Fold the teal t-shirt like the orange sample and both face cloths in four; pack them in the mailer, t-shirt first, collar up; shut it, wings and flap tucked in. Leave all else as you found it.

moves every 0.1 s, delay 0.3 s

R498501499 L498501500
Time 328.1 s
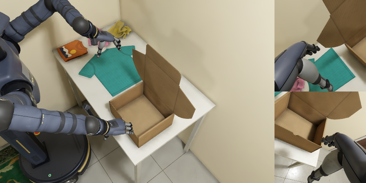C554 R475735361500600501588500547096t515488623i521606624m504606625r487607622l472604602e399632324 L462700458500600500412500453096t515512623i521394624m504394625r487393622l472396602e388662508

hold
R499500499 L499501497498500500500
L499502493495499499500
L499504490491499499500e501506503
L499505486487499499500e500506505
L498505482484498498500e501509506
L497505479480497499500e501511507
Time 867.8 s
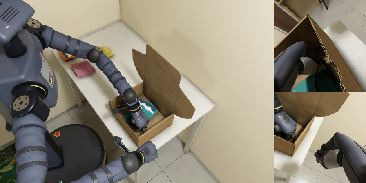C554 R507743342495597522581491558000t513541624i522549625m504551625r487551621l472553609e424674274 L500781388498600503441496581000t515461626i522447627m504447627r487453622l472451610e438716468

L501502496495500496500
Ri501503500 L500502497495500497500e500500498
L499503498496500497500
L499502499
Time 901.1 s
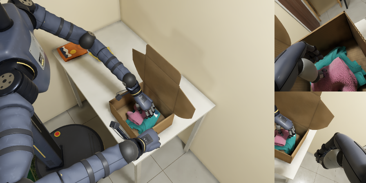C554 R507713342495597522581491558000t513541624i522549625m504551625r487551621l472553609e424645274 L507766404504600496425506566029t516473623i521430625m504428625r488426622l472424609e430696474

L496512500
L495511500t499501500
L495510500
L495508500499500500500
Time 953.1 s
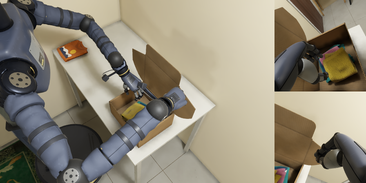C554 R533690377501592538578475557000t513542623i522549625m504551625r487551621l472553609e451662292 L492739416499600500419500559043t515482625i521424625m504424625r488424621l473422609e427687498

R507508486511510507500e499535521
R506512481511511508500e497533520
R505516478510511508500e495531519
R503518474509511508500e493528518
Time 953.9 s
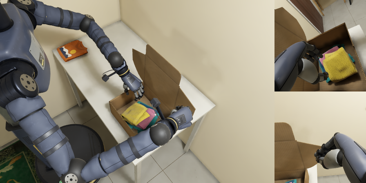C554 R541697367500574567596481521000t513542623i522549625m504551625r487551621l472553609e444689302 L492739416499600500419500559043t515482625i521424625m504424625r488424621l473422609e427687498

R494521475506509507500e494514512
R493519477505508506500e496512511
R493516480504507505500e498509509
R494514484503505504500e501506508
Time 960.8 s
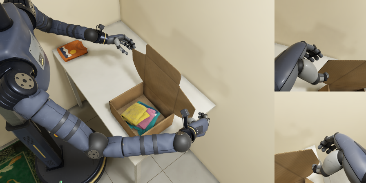C554 R561715372494562578600501507046t515516624i521578625m504577625r488578621l473580609e458694328 L488715477569547445438500422046t515484625i521423625m504422625r488422621l473420609e365704516

R497500507 L504500494
hold
hold
hold
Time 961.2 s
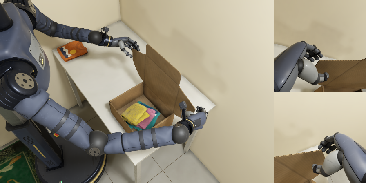C554 R561715380494562578600501507046t515516624i521578625m504577625r488578621l473580609e457696331 L495715472569547445438500422046t515484625i521423625m504422625r488422621l473420609e371708511

hold
L499501499
L499502499
hold
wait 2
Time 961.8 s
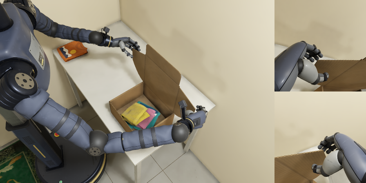C554 R561715381494562578600501507046t515516624i521578625m504577625r488578621l473580609e458696331 L495715471569547445438500421046t515484625i521423625m504422625r488422621l473420609e372708511

Rt500505500i500495500m500495500r500495500l500495500 Lt500494500i500504500m500505500r500504500l500505500
hold
Ri500495500m500495500r500495500l500495500 Lt500494500i500504501m500505500r500504500l500505500
Rt500504500i500495500m500495500r500495500l500495500 Lt500495500i500504501m500505500r500504500l500505500
Ri500496500m500495500r500495500l500495500 Lt500495500i500505500m500505500r500504500l500505500
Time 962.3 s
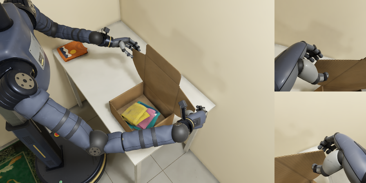C554 R561715381494562578600501507042t515518624i521575625m504575625r488575621l473577609e458696331 L495715471569547445438500421042t515481625i521425625m504425625r488424621l473423609e372708511

Rt500503500i500496500m500495500r500495500l500495500 Lt500495500i500507500m500505500r500504500l500505500
Rt500504500i500496500m500495500r500495500l500495500 Lt500495500i500507500m500505500r500504500l500505500
Ri500496500m500495500r500495500l500495500 Lt500495500i500506500m500505500r500504500l500505500
Rt499504500i500496500m500495500r500495500l500495500 Lt500495500i500507500m500506500r500504500l500505500
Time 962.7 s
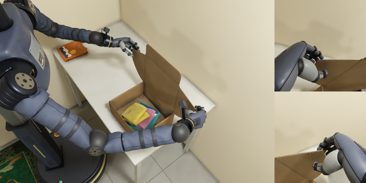C554 R561715381494562578600501507031t515523624i521569625m504569625r488569621l473571609e457696331 L495715471569547445438500421029t515475625i521430626m504431625r488429621l472429609e372708511

Rt499504500i500495500m500495500r500495500l500495500 Lt500495500i500507500m500506500r500504500l500505500
Rt500504500i500495500m500495500r500501500l500495500 Lt500495500i500507500m500506500r500504500l500505500
Rt500505500i500495500m500495500l500495500 Lt500495500i500507500m500506500r500504500l500505500
Rt500505500i500495500m500495500l500495500 Lt500494500i500507500m500506500r500504500l500505500
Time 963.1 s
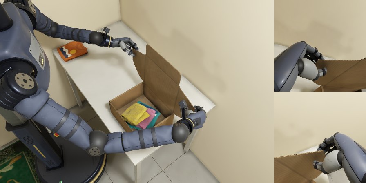C554 R561715381494562578600501507022t515527624i521565625m504563625r487564622l472565609e457696331 L495715471569547445438500421016t515469625i521439626m504438626r488434621l472435609e372708511

Rt500505500i500495500m500495500l500495500 Lt500494499i500506499m500506499r500504500l500505500
Rt500505500i500495500m500495500l500495500 Lt500494500m500506500r500504500l500505500
Rt500505500i500495500m500500499l500495500 Lt500495498i499504498m500501499r500510500l500509500
Rt500499500i500495500m500501499 Lt501491496i499505498m500502498r500513500
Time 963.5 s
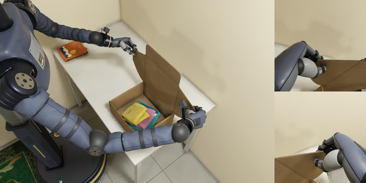C554 R561715381494562578600501507010t515532624i521558625m504557626r487565622l472559609e457696331 L495715471569547445438500421003t515464625i521447626m504445626r488439621l472441609e372708511

Rt500503499i500499499m500497499l500496500 Lt501488495i499506498r500507500l501505500
Rt500506498i500498499m500494499r500499500 L499501500r500502499
Rt501509497i500498498 Lr501503498
Rt501507498i500499499
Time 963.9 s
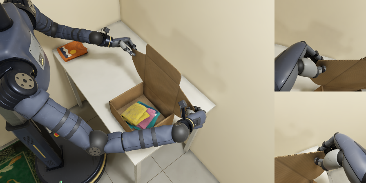C554 R560715381494562578600501507005t515534625i521553626m504557625r487565622l472553609e458696331 L495715471569547445438500422000t515464625i521450625m504447625r487446623l472450609e372708511

Rt501507498i500499499r500499500l500499500 Lr501503499
Rt501507498i500498500m500495498
Rt501508498r500499500
Rt501509497i500497499m500494497r500499500
hold
Rr500499500
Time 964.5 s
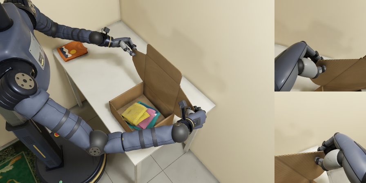C554 R561715381494562578600500507002t515537624i521552624m504555626r487564622l472550609e458696331 L495715471569547445438500422000t515463624i521450625m504447625r487445623l473451609e372708511

hold
hold
hold
Li500504498m501500500r500504498
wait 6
Rt501509498m501493497r500499500
hold
hold
R495500498500502500500 L495500498500498500500
R492500496500503500500 L493500495500496500500e506505494
R489500494500504500500 L491500493500495500500
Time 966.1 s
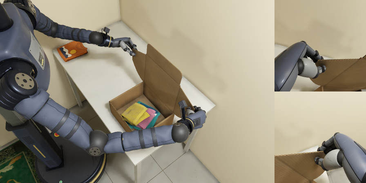C554 R561715381494562578600500507001t515537624i521551624m504555626r487562622l472550609e458696331 L495715471569547445438500422000t515463624i521449625m505446625r487446622l473451609e372708511

R488500494501505500500 L490500491500494500500
R486500494501506500500 L489500489500493500500
R484500494500507500500r500498499 L488501486500492500500
R482500495500507500500 L488501484500491500500
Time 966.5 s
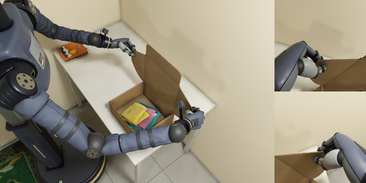C554 R558715380497562578600500504001t515537624i521551624m504555626r487562622l472550609e454699329 L493715470572547448442500419000t515463624i521449625m505446625r487445622l473451609e371710509

R480500497500508500500 L489500482499490500500
R480500499501508500500 L491500481499491500500t502490497i499504499m499501500r501505497
R479500501501507500500t503507498m500492496 L493501480500491500500
R480501502500507500500 L494501480500491500500i499506498r501504498
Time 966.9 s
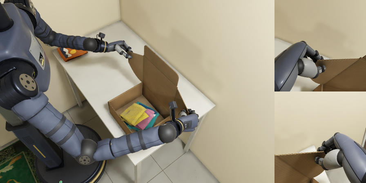C554 R553715377505562578600500494001t514538624i521551624m504555626r487562622l472550609e447704325 L489715466577548458452500412000t515462624i521449625m505446625r487445623l473451609e368716499

R480501504500507500500 L495501479500491500500e513509468
R480502505501507501500 L497501479500491500500t502492498i500509497r501502499e515507470
R482502506501507501500 L498502480500491500500e518504476
R488502505 L499502486i500508498e517502488
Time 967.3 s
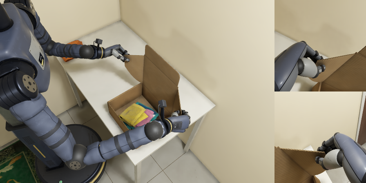C554 R547714376514562577599499483000t514539624i521552625m504554626r487561621l472550609e437709322 L486715460582548468463500407000t515460624i521447626m504446625r487446621l473451609e368722485

R495502504500501500500t502506498i499495499m501495498 L500502493500499500500t501492497i499508497r500499501e513500496
hold
L501502498
R497502502 L500502497500500500500
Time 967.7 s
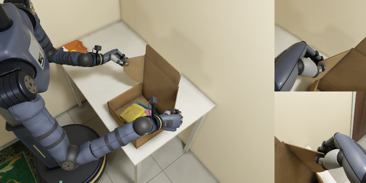C554 R540714377522562576596500473000t515539624i521553625m504553625r487561621l472550609e430713323 L485715453585547479476500403000t516460624i522446627m503446625r488448620l473451609e371724476

R491502503500502501500 L498501491500498500500e514500497
R484501504500505501500 L497502484500495500500e520500494
R481502506500506500500 L498502481500493500500e521500484
R480502508501507500500 L499502479500492500500e519501474
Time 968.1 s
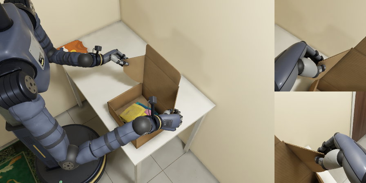C554 R539714377522562576596499472000t515538624i520552625m505552625r487561621l472550609e430713323 L485715453586547480477500403000t516460624i521446626m503446625r488447621l473451609e372724475

R480502509501507500500i500495498m500497499 L501503477500491500500e519500470
R481502510500507500500 L502503478500491500500t499492498i499509497m501502499e520498470
R483503511500508500500 L504503478500492500500e525496477
R484503512500508500500 L505503479500492500500e530495483
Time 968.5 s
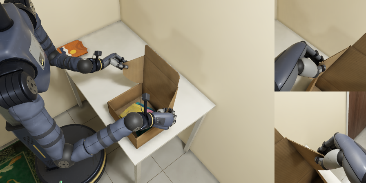C554 R533715379529562573593500464000t516538624i520553625m505552625r487561621l472550609e423717327 L484715447587547489487499401000t516461624i522445627m503446625r488447621l473451609e376725469

R486503512500506500500e496506519 L506504481500492501500e530494485
R488503511500505500500t500508497m500499499e499503512 L506504483500494501500e526493486
R489503509500504501500e501501507 L505504485501496500500e521493491
R491503507501502501500t498508497m500499499e504500503 L504504487500499500500e518494496
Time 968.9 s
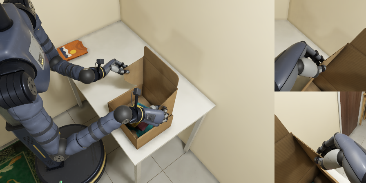C554 R527715382537562570589500454000t516537624i520553625m505551625r487561621l472550609e415722335 L485716440588547500500499400001t516461625i521444627m504446625r488447621l473451609e384724459

R495503506 Le513496499
R497502504 L502502495500502501500
hold
Rt497507498
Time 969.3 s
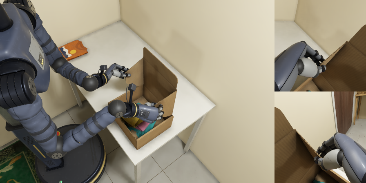C554 R523716385543562566584500446001t517537624i520556626m504552625r487561621l472550609e411723338 L487716434588547510512500401004t516462625i522442627m504445626r488447621l473451609e391722454

hold
R496504501 L498505494499504500500e505499505
R493507499 L495507491e505499507
R491508497t497508498m500499500 L495509489e507498505
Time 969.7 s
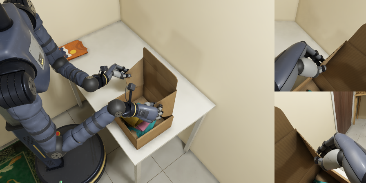C554 R522716386543561566584500446002t517537624i520556626m504552625r487561621l472550609e411723338 L487716434588547511512500401004t516462625i522442627m504445626r488447621l473451609e391721454

R491509497 L496509488500502501500e509497501
R492510497 L497509487e510497500
R492510497 L498510488e510497501
R493510498 L498510490e510497503
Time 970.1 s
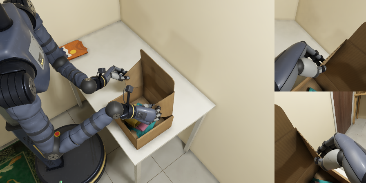C554 R520718384543561566584500446003t516536624i520556626m504552625r487561621l472550609e408723336 L485718431588546510512500401005t516463625i522441628m504445626r488447621l473451609e392721455

R494509499 L498509492499502501500e509497504
Le508498503
hold
hold
